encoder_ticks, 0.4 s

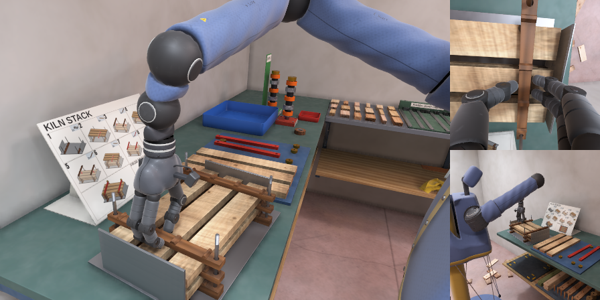R joints 114 -5 -105 99 -67 20 96, 605 277 961, -1 4 -100, -15 99 4, 26, tips 0 -25 176, 15 24 178, -15 24 178. Torso joints 624. Base. Camera 193 617 1372, 55 -74 -39, -79 -61 5
3342,1993,849,3174,1287,2281,3145,26,0,-25,176,15,24,178,-15,24,178,624,0,0,2048

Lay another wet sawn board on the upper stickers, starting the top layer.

3356,2011,858,3183,1279,2295,3132,28,0,-26,177,15,24,178,-15,24,178,624,0,0,2048
